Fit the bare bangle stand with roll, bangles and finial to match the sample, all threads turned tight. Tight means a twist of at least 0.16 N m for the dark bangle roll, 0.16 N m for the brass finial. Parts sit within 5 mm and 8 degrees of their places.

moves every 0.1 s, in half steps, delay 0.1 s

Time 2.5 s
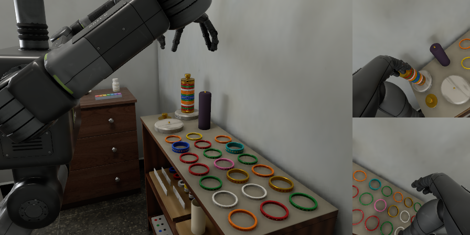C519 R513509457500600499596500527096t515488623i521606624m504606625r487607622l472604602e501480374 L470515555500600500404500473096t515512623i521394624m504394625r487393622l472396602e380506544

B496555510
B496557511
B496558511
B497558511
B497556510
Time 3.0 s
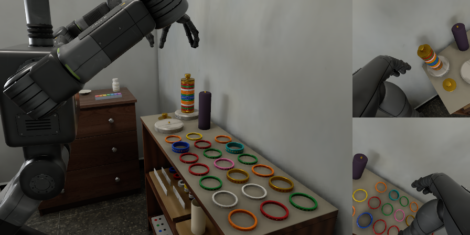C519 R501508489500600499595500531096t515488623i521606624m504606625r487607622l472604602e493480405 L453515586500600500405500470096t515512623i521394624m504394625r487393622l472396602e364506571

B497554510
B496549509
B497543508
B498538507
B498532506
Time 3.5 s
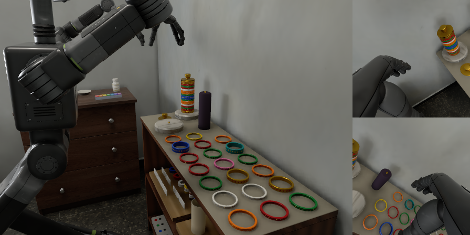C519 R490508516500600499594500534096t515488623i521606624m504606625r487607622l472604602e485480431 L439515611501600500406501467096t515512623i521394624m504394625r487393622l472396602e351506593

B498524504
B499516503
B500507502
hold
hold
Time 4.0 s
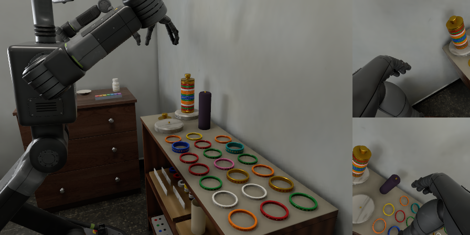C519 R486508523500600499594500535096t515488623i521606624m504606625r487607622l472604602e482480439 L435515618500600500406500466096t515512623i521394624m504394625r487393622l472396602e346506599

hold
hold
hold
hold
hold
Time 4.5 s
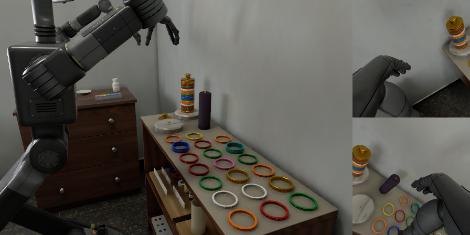C519 R486508524500600499594500535096t515488623i521606624m504606625r487607622l472604602e482480440 L435515618500600500406500466096t515512623i521394624m504394625r487393622l472396602e347506599

hold
E496501
E477508
L500498500 E448518
E421527
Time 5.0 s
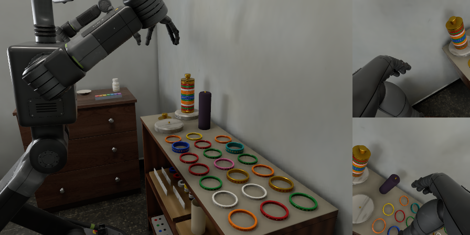C519 R486508523500600500594500535096t515488623i521606624m504606625r487607622l472604602e482480439 L435515618500600500406500466096t515512623i521394624m504394625r487393622l472396602e347506599

E412529
E426525
hold
hold
hold
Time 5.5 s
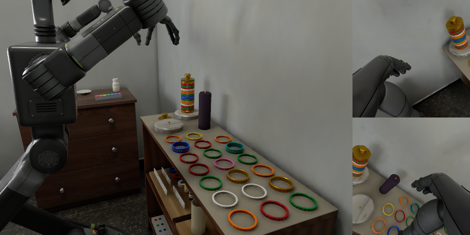C519 R486508523500600500594500535096t515488623i521606624m504606625r487607622l472604602e482480439 L435515618500600500406500466096t515512623i521394624m504394625r487393622l472396602e347506599

hold
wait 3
R501500498
R505504498502498501500
R517516495507496505500
R533530491512494509500
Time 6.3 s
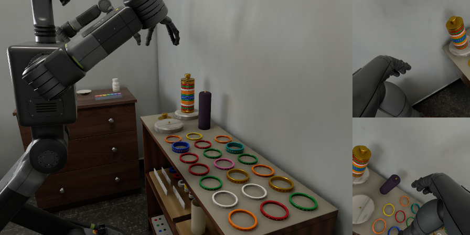C519 R487510523499600501593501536096t515488623i521606624m504606625r487607622l472604602e483481438 L435515618500600500406500466096t515512623i521394624m504394625r487393622l472396602e347506599

R548548486515494512500
R559564479520492516500
R563580474524490517500e549588431
R564592464528490517500e547606419
R559602456529492515500e536616409 Le500500500
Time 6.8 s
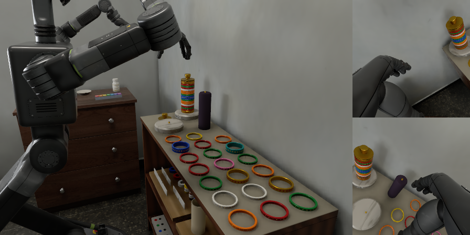C519 R501527519486597518590505543096t515488623i521606624m504606625r487607622l472604602e494499423 L435515618500600500406500466096t515512623i521394624m504394625r487393622l472396602e347506599

R552612447531494515500
R539616440529494513500
R527614433527496512500
R514608428524498509500e475600393
R501598428521498506500e464588400
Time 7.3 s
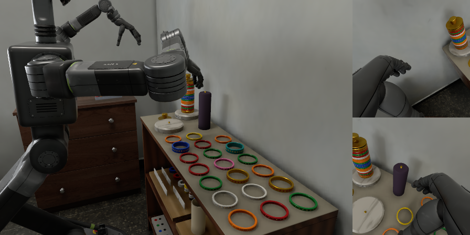C519 R510554505474588539588504548096t515488623i521606624m504606625r487607622l472604602e494527396 L435515618500600500406500466096t515512623i521394624m504394625r487393622l472396602e346506599

R491586433518498504500e458570410
R486570439516498504500e457550420
R483554449512498502500e461536437
R485540460508500501500
R490524475504500501500
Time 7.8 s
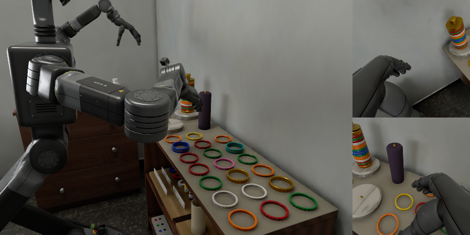C519 R506571492472582549587500550096t515488623i521606624m504606625r487607622l472604602e485539378 L435515618500600500406500466096t515512623i521394624m504394625r487393622l472396602e346506599

R496510488
hold
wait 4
R501498496
hold
hold
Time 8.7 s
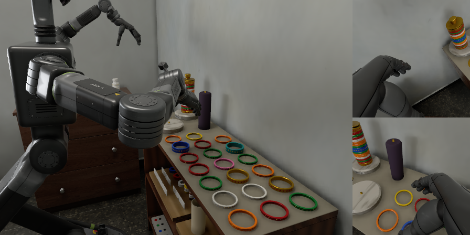C519 R506572490472582549587500550096t515488623i521606624m504606625r487607622l472604602e484540376 L435515618500600500406500466096t515512623i521394624m504394625r487393622l472396602e346506599

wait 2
L501502498498498499500
L502508501494498498500
L505516504491496497500
L510524508487492495500
L516534508483490494500
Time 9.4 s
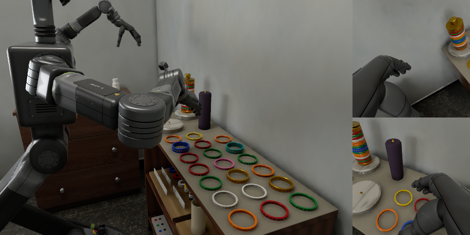C519 R506572490472582549587500550096t515488623i521606624m504606625r487607622l472604602e484540376 L436517619502600496407500464096t515512623i521394624m504394625r487393622l472396602e347511600

L523542506479490494500
L533548502474490495500e526552516
L545552493472492494500e536558518
Re500498500 L560554482472494494500e551562519
L577554471472494496500e568564519
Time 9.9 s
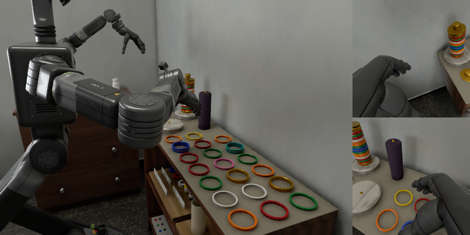C519 R506572490472582549587500550096t515488623i521606624m504606625r487607622l472604602e484539376 L444529619508597476410497456096t515512623i521394624m504394625r487393622l472396602e355525604

L593546455473496499500e579552516
L606540439474500501500e591544512
L614528423480504503500e602530508
L617518407485506505500e614518502
L618510392491506507500e619502495
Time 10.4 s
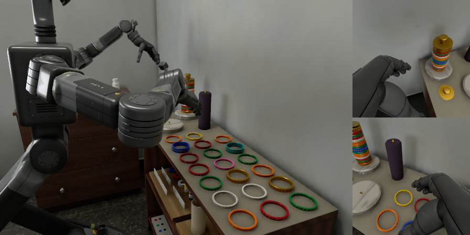C519 R506572490472582549587500550096t515488623i521606624m504606625r487607622l472604602e484539376 L469539604508589455410487458096t515512623i521394624m504394625r487393622l472396602e379534607

L617502379497506509500e624484488
L608492374505506510500e620466480
L597482369513506511500e615452472
L582476375520502509500e612438462
L569476383525500507500e594432458
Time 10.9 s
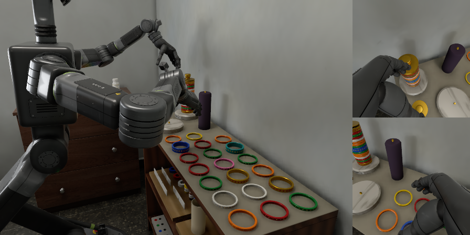C519 R506572490472582549587500550096t515488623i521606624m504606625r487607622l472604602e484539376 L496539575497590457410479462096t515512623i521394624m504394625r487393622l472396602e409525601

L558472394528500504500e583426454
L549470407530498500500e572422450
Re501502503 L539472423530496498500e559426449
L532468437529494496500e547426449
L523474449527494495500e537434452
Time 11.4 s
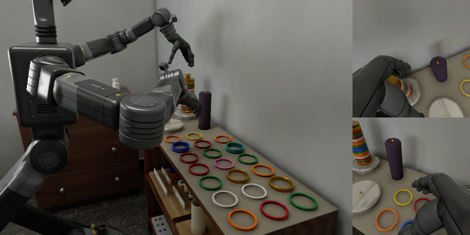C519 R506572490472582550587500550096t515488623i521606624m504606625r487607622l472604602e484539376 L509532552495598481411487456096t515512623i521394624m504394625r487393622l472396602e426507589

L519476460525494494500e527442457
L512480473521494495500e519456465
L509484482515496495500e512468474
L503488491510496495500
L500492496
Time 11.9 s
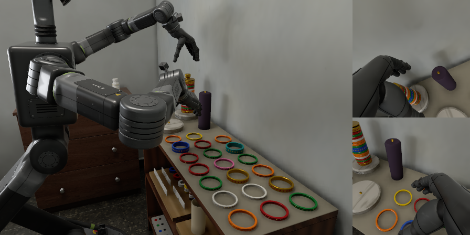C519 R506572490471582550587500550096t515488623i521606624m504606625r487607622l472604602e484539376 L514528545500600499413499451096t515512623i521394624m504394625r487393622l472396602e431496581

hold
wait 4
L496496500
hold
L496496500
hold
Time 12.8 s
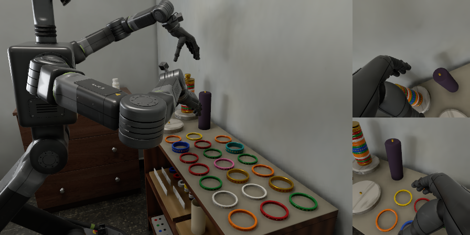C519 R506572490471582550587500550096t515488623i521606624m504606625r487607622l472604602e484539376 L513527545500600500413500450096t515512623i521394624m504394625r487393622l472396602e431496581

hold
R492506523505500498500t500501500r500499500l500499501 L504508501500490500500t500497501i500503501m500503500r500503500l500502501
R488514545510498497500t500505502i500497501m500498500 L513522500500478500500t500496501i500502501m500501500r500505500l500503502
R483524570516498497500t500501500i500499500r500499500 L523534500500468500500t500485503i500507502m500504500
R481528580518498496500m500499500 L528540500500462500500t500498501i500502501m500501500
R476532589519500494500i500501500 L530544500500458500500t500490502i500504501m500504500
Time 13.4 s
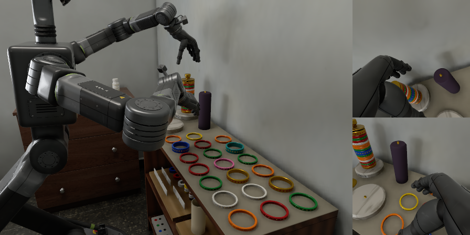C519 R504576500472579555586495550096t515490624i521604625m504605625r488606622l472603603e486547384 L517532545500600500423500437089t515503625i521401626m504397625r488398622l472398604e436497576

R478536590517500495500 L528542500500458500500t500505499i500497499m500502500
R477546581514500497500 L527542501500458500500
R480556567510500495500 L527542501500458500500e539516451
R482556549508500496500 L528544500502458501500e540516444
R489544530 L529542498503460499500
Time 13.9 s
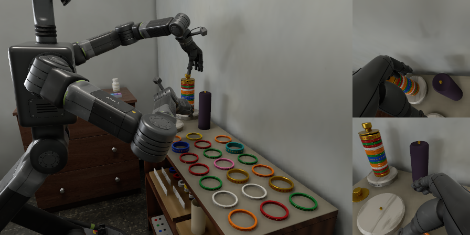C519 R499588520474572564585486550096t515489623i521604625m504605625r488605622l472603603e486562399 L524543545499600499450499413091t515507625i521402627m504399625r488398622l472399604e446501565

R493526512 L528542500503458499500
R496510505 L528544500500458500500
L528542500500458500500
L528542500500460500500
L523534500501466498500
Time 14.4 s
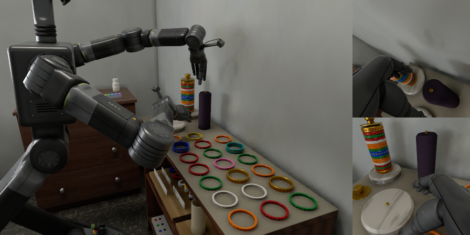C519 R498592523474572565585485550096t515489623i521604625m504605625r488605622l472603603e485565401 L532555545499600500484500401091t515507625i521402627m504399625r488398622l472399604e455510547

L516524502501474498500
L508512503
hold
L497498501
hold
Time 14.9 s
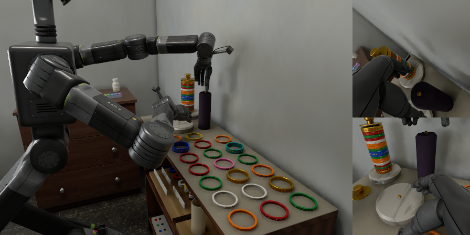C519 R498592523475572565586485550096t515489623i521604625m504605625r488605622l472603603e485565401 L536559545500600500499500400091t515507625i521402627m504399625r488398622l472399604e458514539

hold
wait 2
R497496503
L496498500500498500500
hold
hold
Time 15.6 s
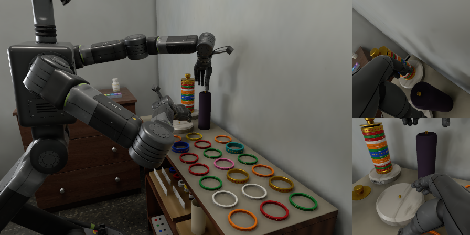C519 R498592523475572565586485550096t515489623i521604625m504605625r488605622l472603603e485565401 L536559545500600500500500400091t515507625i521402627m504399625r488398622l472399604e458514538

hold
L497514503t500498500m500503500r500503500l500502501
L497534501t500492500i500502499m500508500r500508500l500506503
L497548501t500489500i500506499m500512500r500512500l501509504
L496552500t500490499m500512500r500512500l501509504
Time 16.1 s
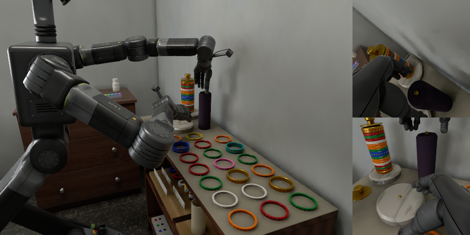C519 R498592523475572565586485550096t515489623i521604625m504605625r488605622l472603603e485565401 L536565545500600500500500400078t515499625i521406628m504407625r488406622l472405607e458517539

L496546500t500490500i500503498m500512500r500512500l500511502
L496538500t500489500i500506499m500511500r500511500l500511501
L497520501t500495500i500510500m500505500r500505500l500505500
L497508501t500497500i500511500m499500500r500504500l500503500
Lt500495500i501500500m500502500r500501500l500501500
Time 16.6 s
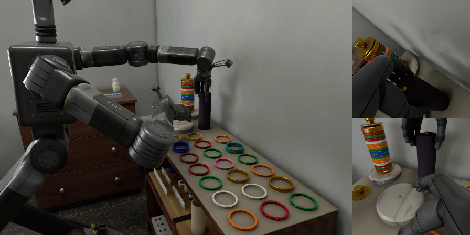C519 R498592523475572565586485550096t515489623i521604625m504605625r488605622l472603603e485565401 L536573545500600500500500400056t515489624i521418626m504419625r488420622l472418609e459521540

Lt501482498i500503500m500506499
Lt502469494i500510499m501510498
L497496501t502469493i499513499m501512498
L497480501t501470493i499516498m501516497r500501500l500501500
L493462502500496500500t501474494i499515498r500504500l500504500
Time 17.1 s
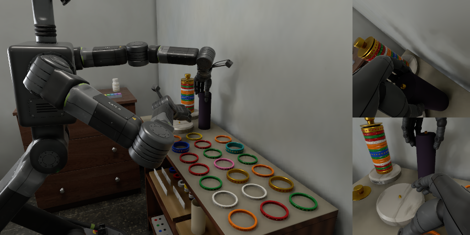C519 R498592523475572565586485550096t515489623i521604625m504605625r488605622l472603603e485565401 L536573545499600500500500400051t516484624i521418626m504418626r488421622l472419609e459521539

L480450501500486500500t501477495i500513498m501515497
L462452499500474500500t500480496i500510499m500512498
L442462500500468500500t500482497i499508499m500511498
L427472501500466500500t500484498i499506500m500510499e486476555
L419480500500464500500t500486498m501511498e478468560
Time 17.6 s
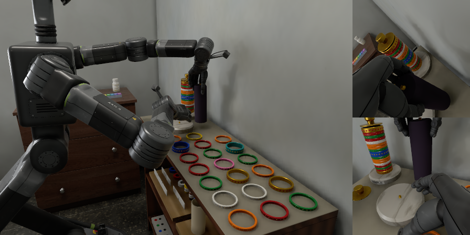C519 R498592523475572565586485550096t515489623i521604625m504605625r488605622l472603603e485565401 L526563544500600500520500402052t516485624i521418625m503419626r488425622l472423609e457515546

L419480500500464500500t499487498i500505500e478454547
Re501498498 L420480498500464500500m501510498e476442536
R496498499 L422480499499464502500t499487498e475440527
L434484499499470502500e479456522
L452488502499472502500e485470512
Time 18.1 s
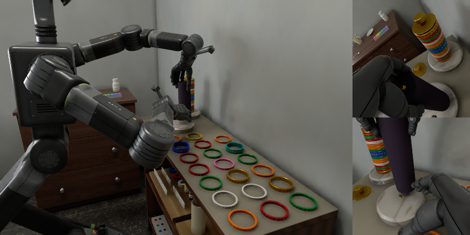C519 R498592523475572565586485550096t515489623i521604625m504605625r488605622l472603603e485565401 L508559544501600501547500412053t515486624i521418626m504419626r488425622l472423609e451503556

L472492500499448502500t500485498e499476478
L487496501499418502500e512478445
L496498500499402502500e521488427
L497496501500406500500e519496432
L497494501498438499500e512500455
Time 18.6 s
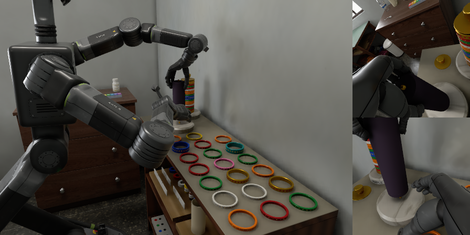C519 R498592523474572565586485550096t515489623i521604625m504605625r488605622l472603603e485565401 L504559544499600501591501458053t515486624i521418626m504419626r488425622l472423609e453499545

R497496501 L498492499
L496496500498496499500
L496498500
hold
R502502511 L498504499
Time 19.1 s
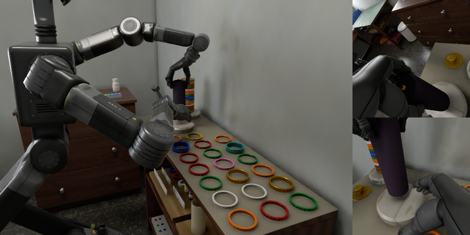C519 R498592523475572565586485550096t515489623i521604625m504605625r488605622l472603603e485565401 L505558544500600500595500469053t515486624i521418626m504419626r488425622l472423609e453498543

R509506529 L497518497499500502500
R512510547 L495522496
R515512557 L496512499499500502500
R517514559 L496504500
R518514560 L496506500e504514508
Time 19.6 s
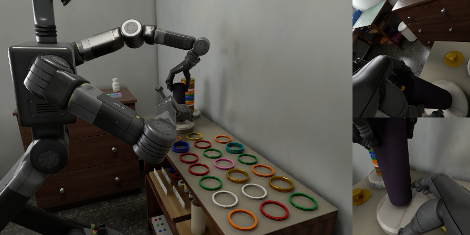C519 R502595534474572565585486550096t515489623i521605625m504605625r488605622l472603603e487566411 L504562544498600499595501469053t515486624i521418626m504419626r488425622l472423609e454501543

R514518548 L496510500
R510522531 L497510501
R503526514 L497508501
R500524504 L496508499
R497518501 L496510499500510500500
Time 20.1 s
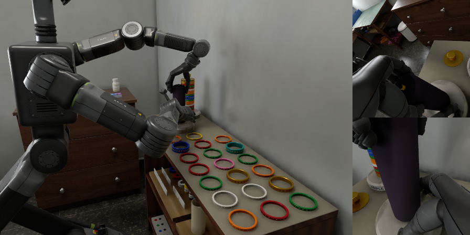C519 R504601541474572565585485550096t515489623i521605625m504605625r488606622l472603603e486568419 L504564544499600499595501469052t515486624i521418626m504419626r488425622l472423609e454502544

L498510499501524498500e498502512
L498508499501536498500t501484498i499506499m501511497e494494517
R499508502 L500508500501542498500
Rt498500500r498499501 L500506500500544500500t500483498m501511498
Rr498499500 L498506499500544500500t499482498i499506500
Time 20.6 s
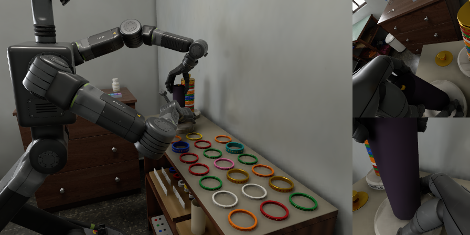C519 R504601541475572565585485550096t517488623i521605625m504605625r489606621l472603603e486569419 L504565544500600500583500444052t516486624i521419625m504419625r488425622l472423609e453499547

Rt497501500r497498500 L498502499498536499500
Rt496501500 L497496501
Rt496502500r497498501 L497492501
Rt496502500
Rr498498501
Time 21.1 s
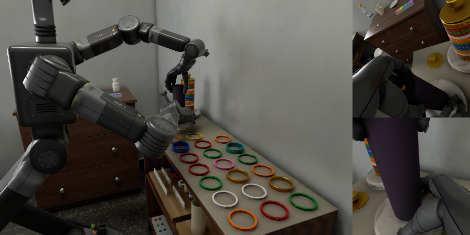C519 R504601541475572565585485550096t516488623i521605625m504605625r488606621l472603603e486569419 L504564544500600500573500432052t515486625i521418626m504419626r488425622l472423609e451497548

Rt496500499 Lt499484498
Rt495498498
Rr498497501 Lt499485498
L497494501502494501500i500505500m501511498
L497492501502488501500t500485498
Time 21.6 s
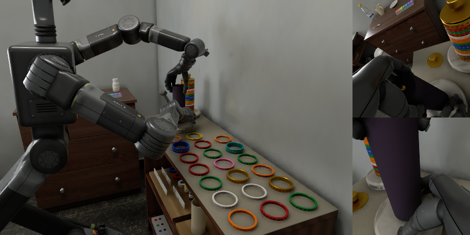C519 R505601541475572565586485549096t516488622i521605625m504605625r488606621l472603603e486569420 L504564544500600500574500432052t515486625i521419626m504419626r488425622l472423609e451497548

L498492499500486500500t500484498
Rt495499499 L498490499500484500500
L496490499500484500500
L496490499500484500500
Rt494498499 L497490501500484500500
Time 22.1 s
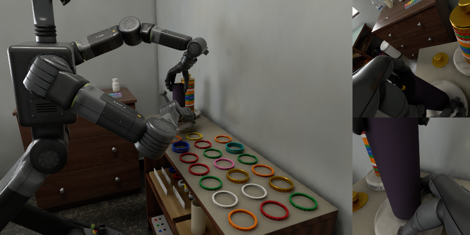C519 R505601541475571565586485549096t516488622i521605625m504605625r487606621l472603603e486569420 L504562543500600500582501443053t515486625i521418626m504419626r488425622l472423609e452498547

Rr498497501 L498490499500484500500
L498490499500484500500
Rt494499499 L498490499500484500500
L496492500500484500500
L496492500500484500500e503500491
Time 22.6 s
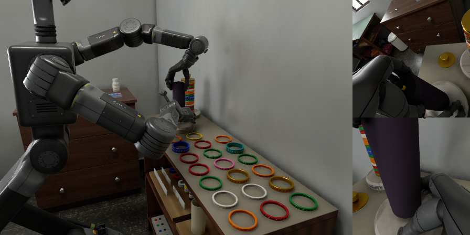C519 R504601542475571565586485549096t515488622i521605625m504605625r487606621l472603603e486569420 L504560543499600500589501455053t515486625i521418626m504419626r488425622l472423609e453500547

L497490501500484500500e502498488
L498488499500484500500e502494482
L498490499500484500500e499496487
L498492499499486497500e501496492
Le500496496
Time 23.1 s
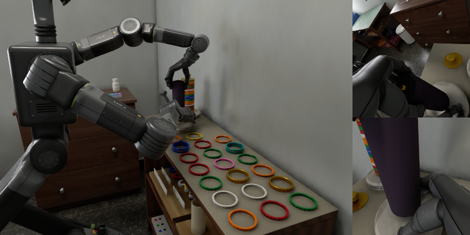C519 R504601542475571565586485549096t515488622i521605625m504605625r487606621l472603603e486569420 L504559543500600500595500467053t515486625i521418626m504419626r488425622l472423609e453498544

hold
hold
L499510502499500502500t501485498
L501522503
Rr499497502 L501526503499500502500
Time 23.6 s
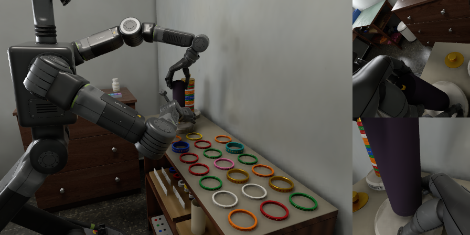C519 R504601542475571565586485549096t515488622i521605625m504605625r487606621l472603603e486569420 L504561543499600499595500469053t515486625i521418626m504419626r488425622l472423609e454500543

L499516502
L497510501
Rr499497501 L497508501
Rr499497500 L497508501
L497508501500502500500
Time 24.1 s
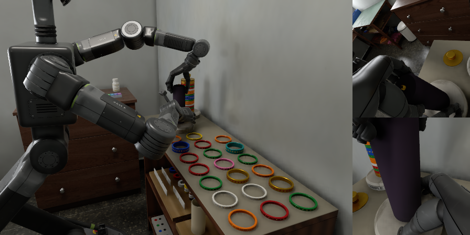C519 R505601541475571565586485549096t515488622i521605625m504605625r487605622l472603603e486569419 L504565544499600499595501469053t516486625i521418626m504419626r488425622l472423609e454502544

L498504499500516500500e497502508
L496502500501532498500e498496518
L497502501501540498500t499483498e493498525
Rr499496501 L497502501501542498500
L497502501500544500500
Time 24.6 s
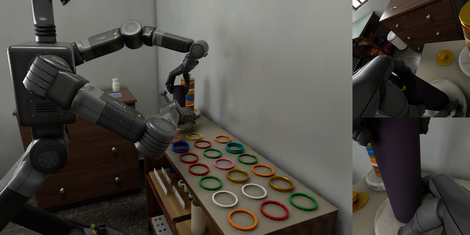C519 R504601541475571565586485549096t515488622i521605625m504605625r488606622l472603603e486569420 L505565544500600500585500447052t516487625i521419626m504420625r488425622l472423609e453501547

L498500499500542500500
L497494501500526500500
L497488501
L497486501
hold
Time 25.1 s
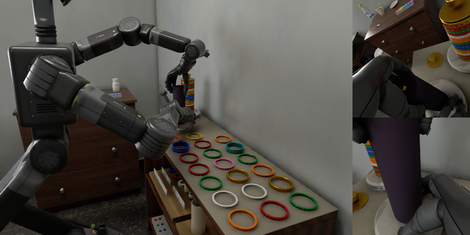C519 R505601542475571565586485549096t515487622i521605625m504605625r488605622l472603603e486569420 L505565544500600500573500432053t516487625i521419626m504420626r488425622l472423609e452498549

hold
Rt494499499 Lt499485498m500510498
Li500503499m500509498
L497494501t499486498
L497500501
L497502501500526500500
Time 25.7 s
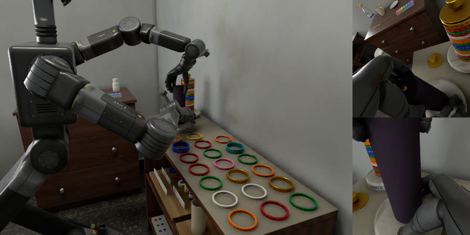C519 R505601542475571565586485549096t515487622i521605625m504605625r488605622l472603603e486569420 L505564544500600500573500432053t515487625i521419625m504420626r488425622l472423609e452498549

Rr498496501 L497502501500570500500
L497502501500604500500t499484498
L497502501498616499500e462466558
L497502501499620502500t499482498i500504500m501509498e455488582
Rt495499498 L497500501499620502500
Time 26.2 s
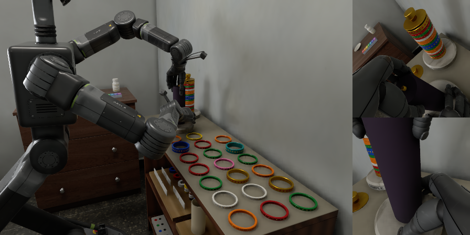C519 R504601541475571565586485550096t515488622i521605625m504605625r487606622l472603603e486569420 L505565543500600500501500400053t515488625i521419625m504420626r488425622l472423609e444491560

L497500501500620500500t499483498
L497500501498620499500
L497502501498620499500
Rt496498499 L497502501498620499500e425520588
R497508497 L497500501500614500500
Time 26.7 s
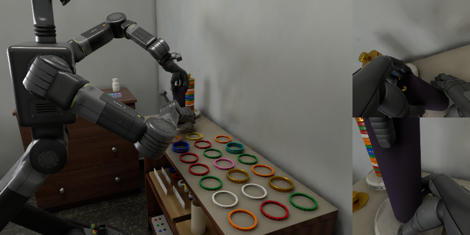C519 R504601542475571565586484549096t515488621i521605625m504605625r487606621l472603603e486569420 L505565543499600500415500447053t515488625i521420625m504420625r488425622l472423609e428492582

L499500502500606500500
L499502502498596499500e452532549
L499500502498588499500
L499500502498580499500
Rr499495501 L499500502498578499500
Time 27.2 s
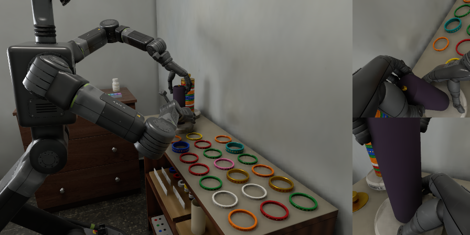C519 R504601542475572565586484549096t515488621i521605625m504605625r487606621l472603603e486569420 L504565543500600501403499526052t515487625i521419625m504420626r488425622l472423609e418500593

L501500503497580501500e504582525
L501500503497582501500
L499502502497588501500
L499502502500596500500
L500502500500604500500
